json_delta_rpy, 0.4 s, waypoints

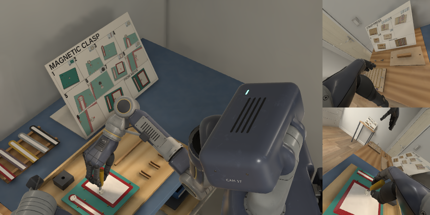R 390 -404 83, 12 20 -97, 63 75 22, 9, tips 15 33 124, 24 59 125, 5 55 125, -10 43 56, -22 42 51. L 547 -42 268, 0 0 -100, -100 0 0, 96, tips 15 12 123, 21 -106 124, 4 -106 125, -13 -107 122, -28 -104 102. Base. Camera 206 420 1167, 0 -73 -69, -100 0 0

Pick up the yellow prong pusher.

{"right": {"position": {"x": 2.4, "y": 3.4, "z": -1.7}, "rotation": {"roll": 1.8, "pitch": -1.0, "yaw": -0.1}, "grip": 0.00, "thumb": {"thumb_x": 1.7, "thumb_y": 20.3, "thumb_z": -7.0}, "index": {"index_x": -2.7, "index_y": -12.5, "index_z": -4.8}, "middle": {"middle_x": 1.0, "middle_y": -7.0, "middle_z": -3.0}, "ring": {"ring_x": -0.4, "ring_y": -0.2, "ring_z": -0.3}, "little": {"little_x": 0.5, "little_y": -0.4, "little_z": 0.3}}, "left": {"position": {"x": 0.3, "y": -0.4, "z": -0.3}}, "base": {"forward": 0.1, "left": 0.0, "turn_left": 0.0}}
